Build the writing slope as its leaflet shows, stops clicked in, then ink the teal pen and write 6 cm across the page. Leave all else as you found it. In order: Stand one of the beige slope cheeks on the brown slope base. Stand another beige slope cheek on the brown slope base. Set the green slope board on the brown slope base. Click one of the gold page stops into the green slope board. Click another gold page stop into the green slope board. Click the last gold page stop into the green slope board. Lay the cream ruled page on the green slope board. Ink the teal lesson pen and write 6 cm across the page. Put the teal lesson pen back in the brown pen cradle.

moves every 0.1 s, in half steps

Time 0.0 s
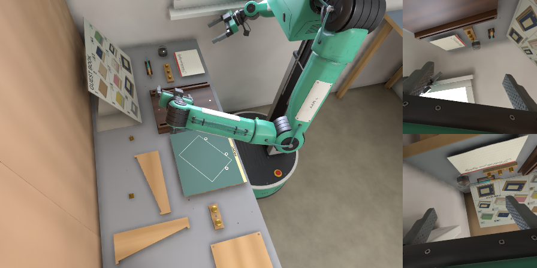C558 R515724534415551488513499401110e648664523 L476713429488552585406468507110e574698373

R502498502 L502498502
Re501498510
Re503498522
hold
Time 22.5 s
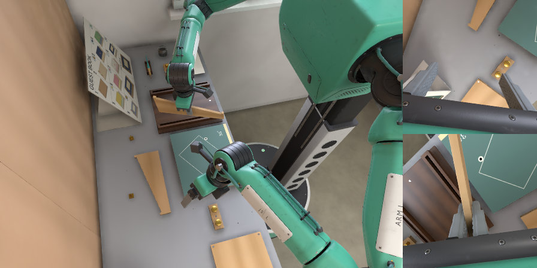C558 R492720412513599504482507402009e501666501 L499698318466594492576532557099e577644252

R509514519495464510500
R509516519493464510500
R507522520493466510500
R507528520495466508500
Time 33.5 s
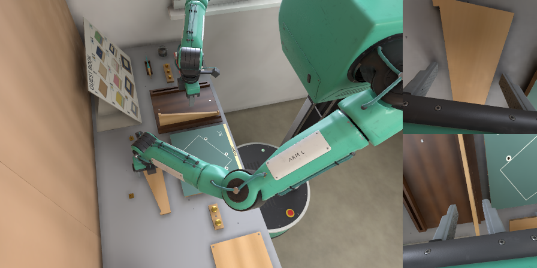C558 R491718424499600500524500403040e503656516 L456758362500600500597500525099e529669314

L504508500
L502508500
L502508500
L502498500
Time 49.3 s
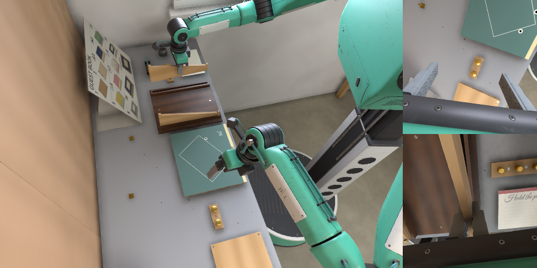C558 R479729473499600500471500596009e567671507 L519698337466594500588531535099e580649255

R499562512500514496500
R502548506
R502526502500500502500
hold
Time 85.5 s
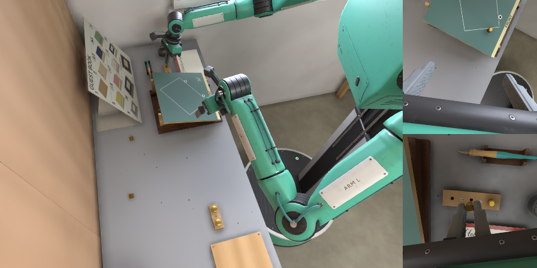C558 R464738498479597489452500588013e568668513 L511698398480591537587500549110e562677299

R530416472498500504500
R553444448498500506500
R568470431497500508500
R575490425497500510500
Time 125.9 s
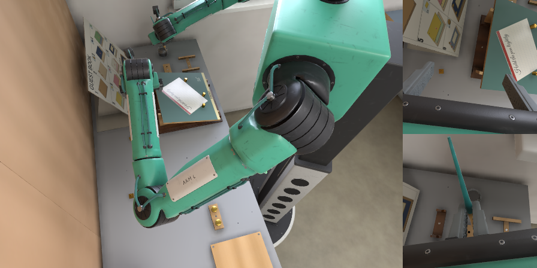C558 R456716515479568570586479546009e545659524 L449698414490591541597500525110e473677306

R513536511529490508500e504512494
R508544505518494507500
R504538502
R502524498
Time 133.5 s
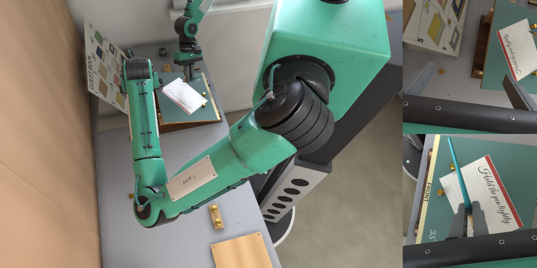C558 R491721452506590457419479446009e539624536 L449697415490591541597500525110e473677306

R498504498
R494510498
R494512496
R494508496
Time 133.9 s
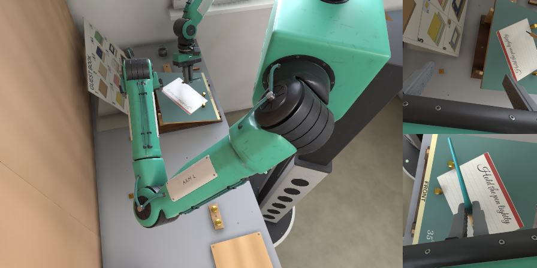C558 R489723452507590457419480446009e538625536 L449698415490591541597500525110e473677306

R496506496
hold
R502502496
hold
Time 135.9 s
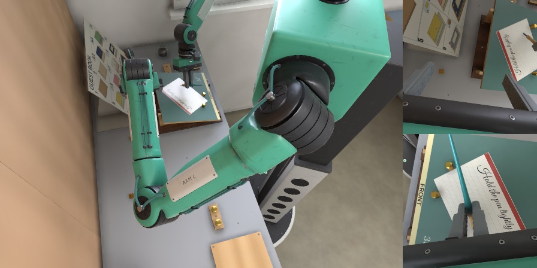C558 R490727450506590457419479446009e536627534 L449698414490591541597500525110e473677306

R504502494
R504502494
hold
R504500496
R504500496
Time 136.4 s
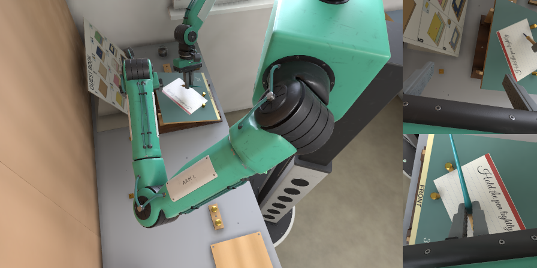C558 R490728449506590457419479446009e535627534 L449698415490591541597500525110e473677306

R504500496
R504500496
R504500496
R504500496
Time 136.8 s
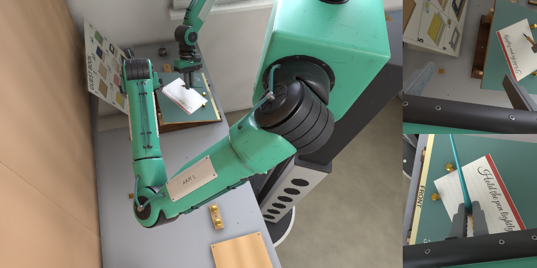C558 R490728449506590457419479446009e535628534 L449698415490591541597500525110e473677306

hold
R504498496
R504498496
R504500496
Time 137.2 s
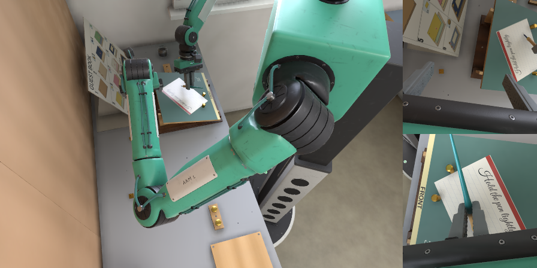C558 R491728449506590457419479446009e535628534 L449698415490591541597500525110e473677306

hold
R504500496
hold
R504498496
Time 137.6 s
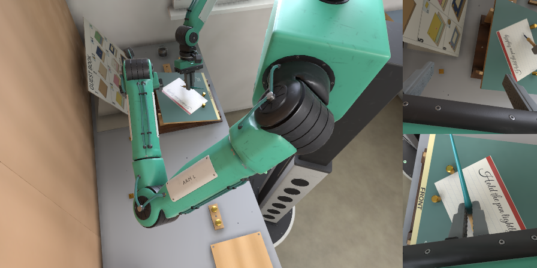C558 R491728448506590457419479446009e535628534 L449698415490591541597500525110e473677306

R504498496
R502500496
R502500496
hold
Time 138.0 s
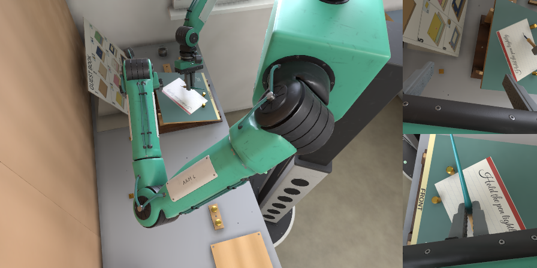C558 R491728448506590457419479446009e535628534 L449697414490591541597500525110e473677306

R504498496
R504500496
R504500496
hold
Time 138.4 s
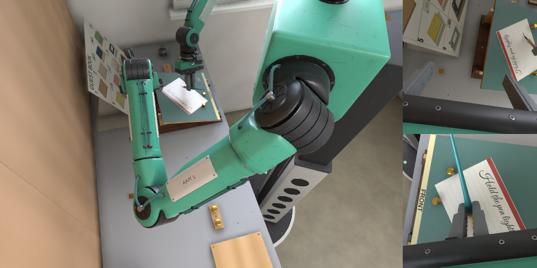C558 R492728447506590457419479446009e535628534 L449698414490591541597500525110e473677306

R504500496
hold
R504500496
R504498496
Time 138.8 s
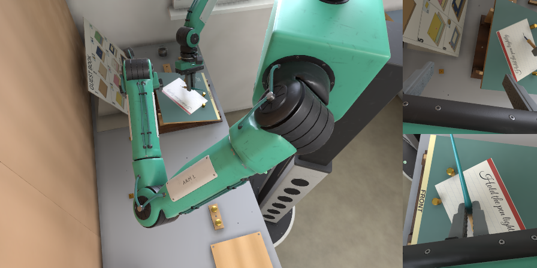C558 R492729447506590457419479446009e535628534 L449698415490591541597500525110e473677306

R504498494
R504500496
hold
R504500498
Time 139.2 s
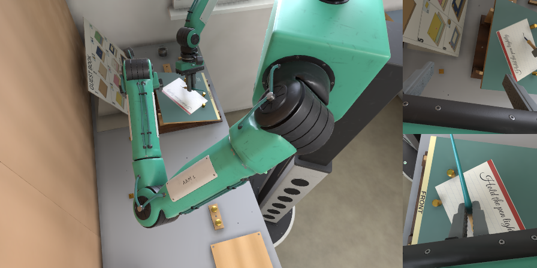C558 R492729447506590457419479446009e535629533 L449697414490591541597500525110e473677306

R504500496
hold
R504498496
R504498496
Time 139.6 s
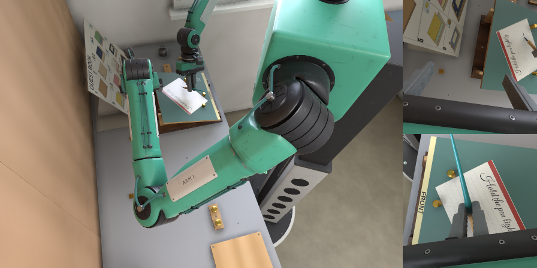C558 R493729446506590457419479446009e535629533 L449698415490591541597500525110e473677306

R504500496
R504500496
hold
R504500496
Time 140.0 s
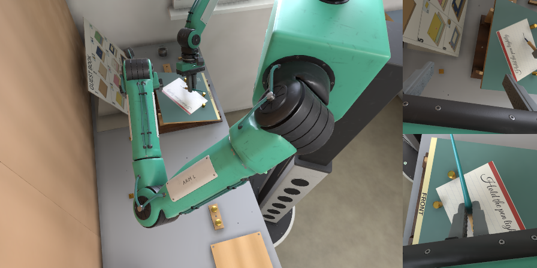C558 R493729446506590457419479446009e535629533 L449698415490591541597500525110e473677306

hold
R504498496
hold
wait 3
R502500496
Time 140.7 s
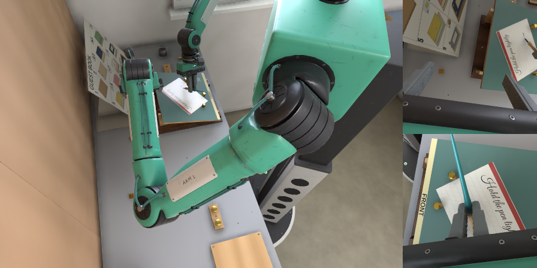C558 R493729446506590457419479446009e535629533 L449698415490591541597500525110e473677306

R504500496
hold
R504498496
R504500496
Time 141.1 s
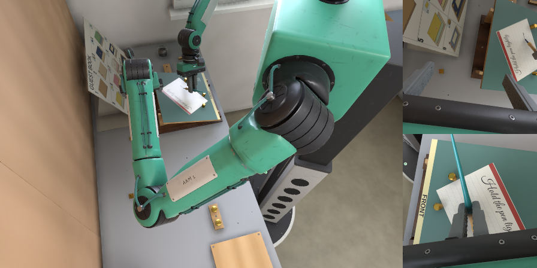C558 R494729445506590457419479446009e535629533 L449698415490591541597500525110e473677306

R504500496
hold
R504498496
hold
R504500496
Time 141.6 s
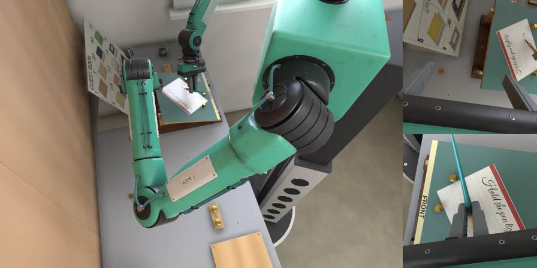C558 R494729445506590457419479446009e535630533 L449698415490591541597500525110e473677306

hold
R504500496
hold
R504500496
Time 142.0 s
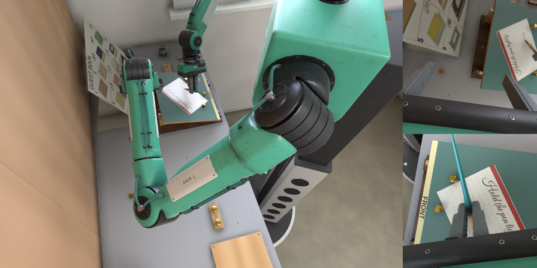C558 R494730445506590457419479446009e535630533 L449698415490591541597500525110e473677306

hold
R504500496
R504498494
hold
R504500496
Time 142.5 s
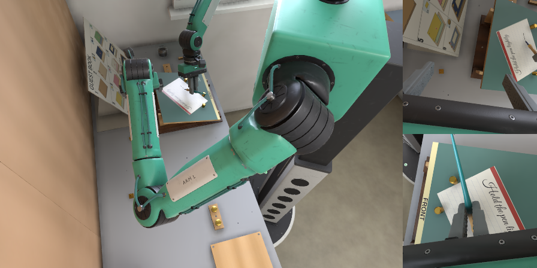C558 R495730444506590457419479446009e534630533 L449698415490591541597500525110e473677306

hold
hold
R504498496
hold
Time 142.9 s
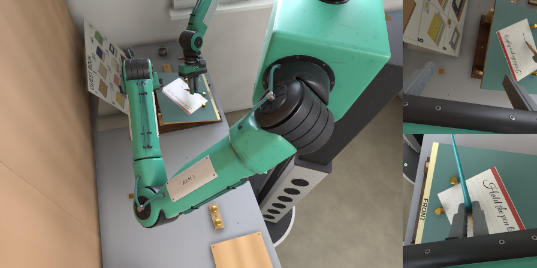C558 R495730444506590457419479446009e535630533 L449698415490591541597500525110e473677306

hold
R502500496
hold
R504500496
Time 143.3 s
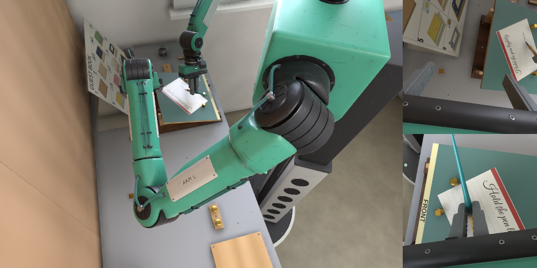C558 R495730443506590457419479446009e534630533 L449698415490591541597500525110e473677306

hold
R504500496
hold
R504498496
R504498496
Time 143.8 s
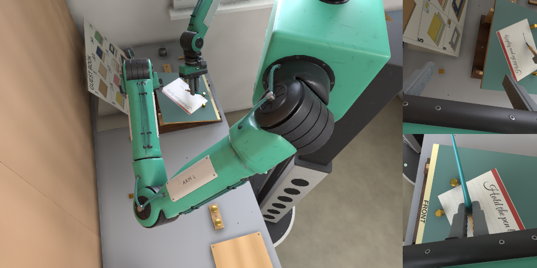C558 R496730443506590457419479446009e534631533 L449698415490591541597500525110e473677306

R504500496
R504500496
hold
R504500496
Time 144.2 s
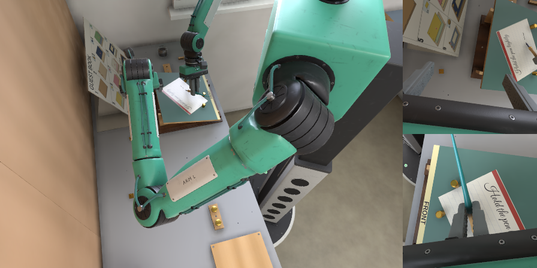C558 R496730443506590457419479446009e534631533 L449698414490591541597500525110e473677306

hold
R504500496
R504498496
hold
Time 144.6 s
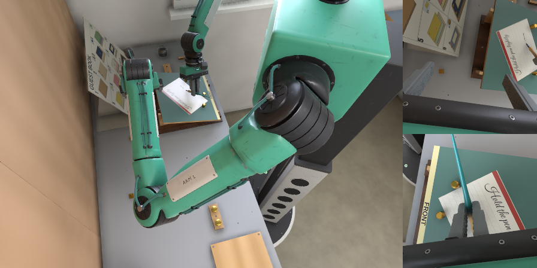C558 R497730442506590457419479446009e534631532 L449698414490591541597500525110e473677306

R504500496
hold
hold
R504498496
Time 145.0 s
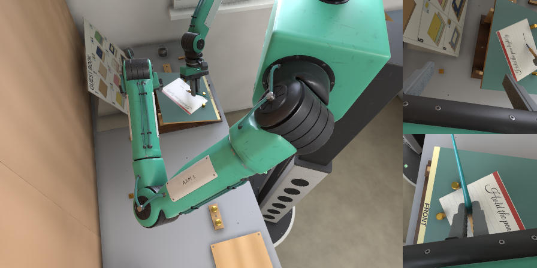C558 R497731442506590457419479446009e534631532 L449698414490591541597500525110e473677306

hold
R504500496
R504500496
hold
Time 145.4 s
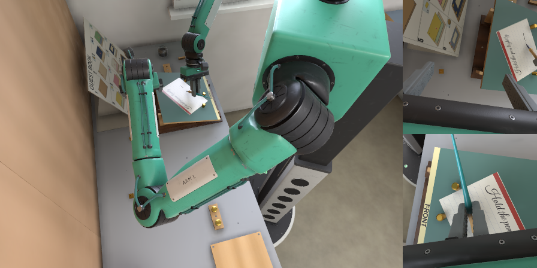C558 R497731442506590457419479446009e534631532 L449698414490591541597500525110e473677306

R504498496
R504500496
R504500496
hold
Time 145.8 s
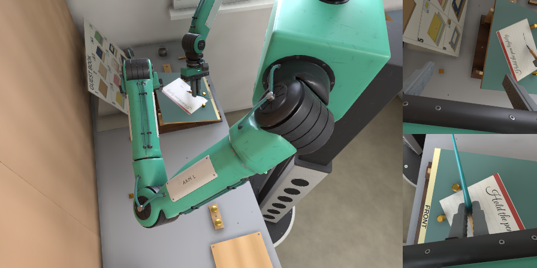C558 R498731441506590457419479446009e534632532 L449698414490591541597500525110e473677306

R504498496
R504500496
R504500496
hold
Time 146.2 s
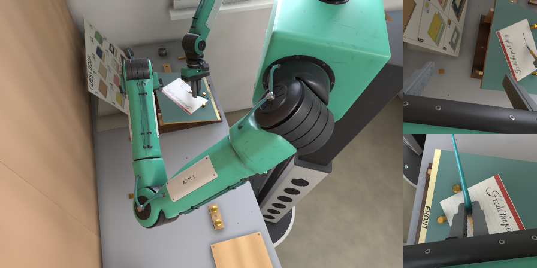C558 R498731441506590457419479446009e534632532 L449698414490591541597500525110e473677306

R504498496
hold
R504500496
hold
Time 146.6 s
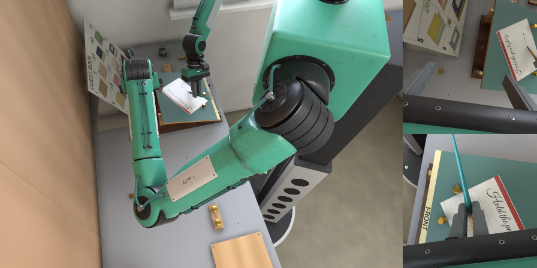C558 R498731440506590457419479446009e534632532 L449698415490591541597500525110e473677306

R504500496
hold
R504500496
hold
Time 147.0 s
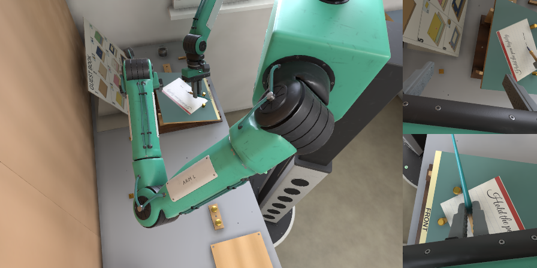C558 R499731440506590457419479446009e534632532 L449698414490591541597500525110e473677306

R504498496
hold
hold
hold
R502500498
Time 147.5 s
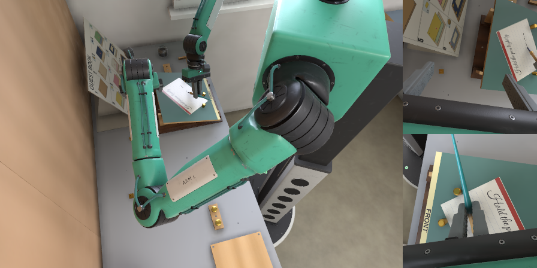C558 R499731440506590457419479446009e534632532 L449698414490591541597500525110e473677306

R502500496
R504500496
hold
hold
R504498496
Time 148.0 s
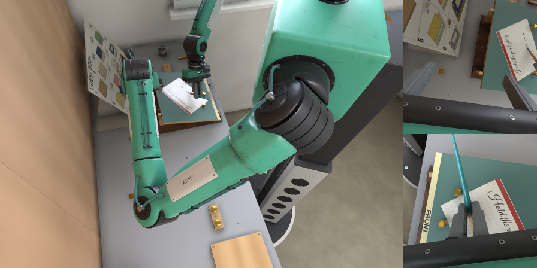C558 R499731439506590457419479446009e534633532 L449698414490591541597500525110e473677306

R504500496
R504500496
hold
hold
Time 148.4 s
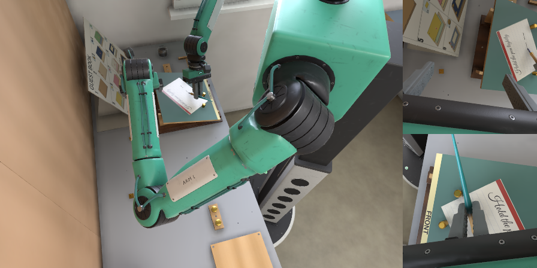C558 R500732439506590457419479446009e534633532 L449698414490591541597500525110e473677306

R504500496
hold
R504500496
R504498496
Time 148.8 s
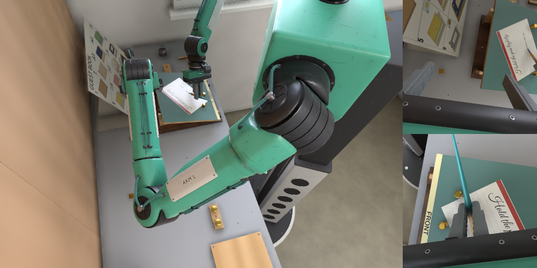C558 R500732439506590457419479446009e534633532 L449698414490591541597500525110e473677306

hold
R504500496
hold
hold
R504500496
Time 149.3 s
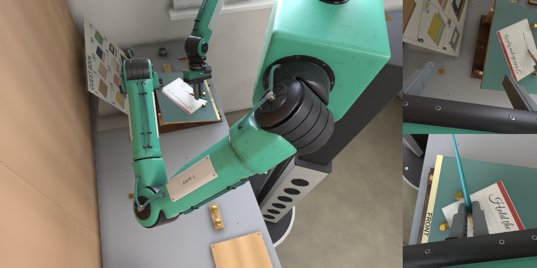C558 R500732438506590457419479446009e534634532 L449698414490591541597500525110e473677306

hold
R504500496
R504498496
hold
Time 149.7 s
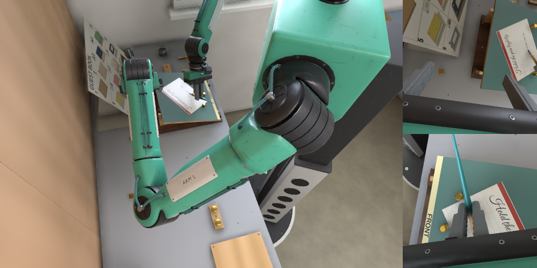C558 R501732438506590457419479446009e534634531 L449698414490591541597500525110e473677306

R504500496
hold
hold
R504498496
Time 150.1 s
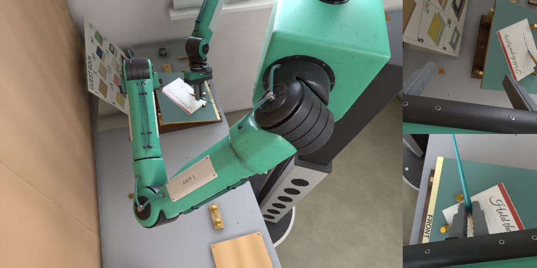C558 R501732438506590457419479446009e534634531 L449698414490591541597500525110e473677306

hold
R504500496
hold
R504500496
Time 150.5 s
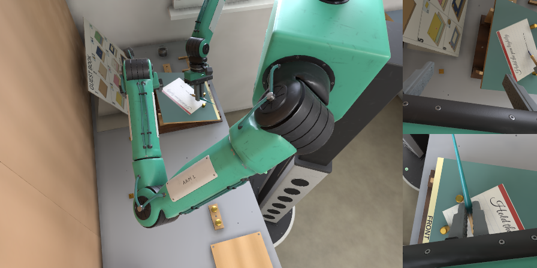C558 R501732437506590457419479446009e534634531 L449698414490591541597500525110e473677306

hold
R504498496
R504498496e492496497
R504500496
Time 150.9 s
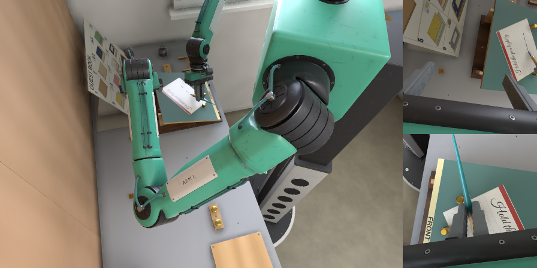C558 R502732437506590457419479446009e533634531 L449697415490591541597500525110e473677306

hold
R504500496
hold
hold
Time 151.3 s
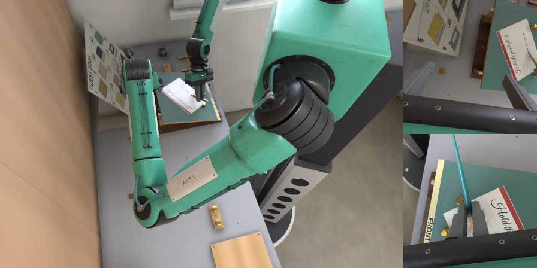C558 R502733436506590457419479446009e533634531 L449698414490591541597500525110e473677306

R504498496
hold
R504500496
hold
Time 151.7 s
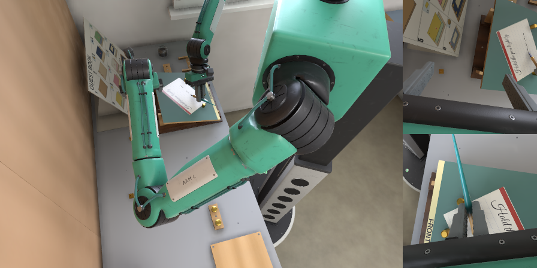C558 R502733436506590457419479446009e533634531 L449698414490591541597500525110e473677306

R504500496
hold
R504498496
R504498496
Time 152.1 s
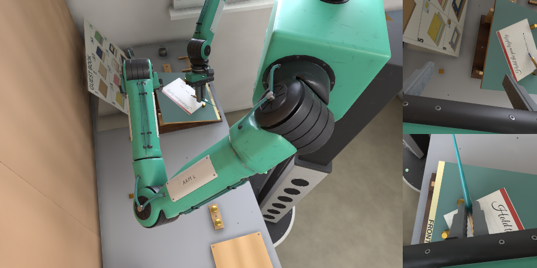C558 R503733436506590457419479446009e533635531 L449698414490591541597500525110e473677306

R504500496
hold
hold
R504500496
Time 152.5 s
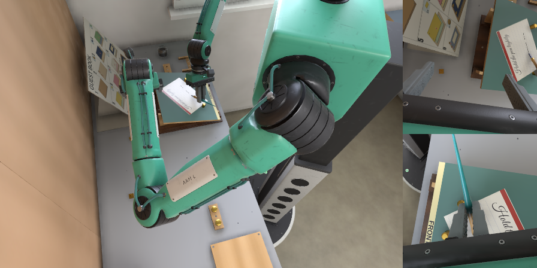C558 R503733435506590457419479446009e533635531 L449698414490591541597500525110e473677306

hold
R504500496
hold
R504498496
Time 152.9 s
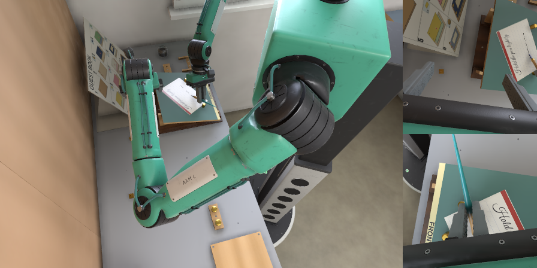C558 R503733435506590457419479446009e533635530 L449698414490591541597500525110e473677306

R504496496
R506484498
R508468505
R507462522
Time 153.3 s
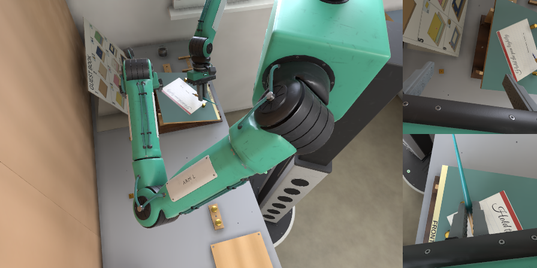C558 R504729436506590457419479446009e534634532 L449698414490591541597500525110e473677306

R503462542
R496472566
R491482585
R490488587
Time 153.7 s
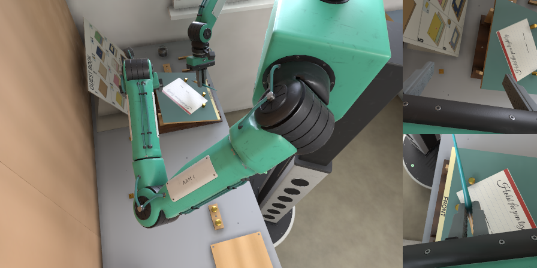C558 R503724451506590457419479446009e544625538 L449698415490591541597500525110e473677306

R491488575
R494490555e527480510
R496494534e514484507
R497496516
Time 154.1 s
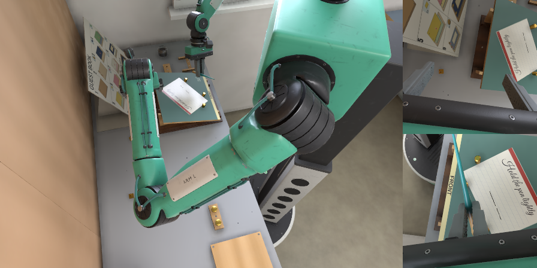C558 R502722462506590457419479446009e552621541 L449698415490591541597500525110e473677306

hold
R502498498
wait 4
R502500496
hold
